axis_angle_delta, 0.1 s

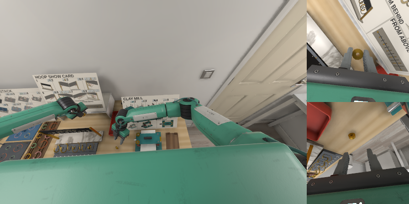R 329 219 127, -39 30 -87, -62 -79 0, 44. L 517 486 183, 27 21 -94, 71 -71 4, 26. Base. Camera 128 -1 839, 58 -4 -82, -6 -100 0

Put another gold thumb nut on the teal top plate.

right position: -1.1 3.1 -2.9; rotation: 0.63 0.65 -0.43 5.9
left position: 0.0 0.0 0.0; gripper: 0.0
base: 0.0 0.0 0.0
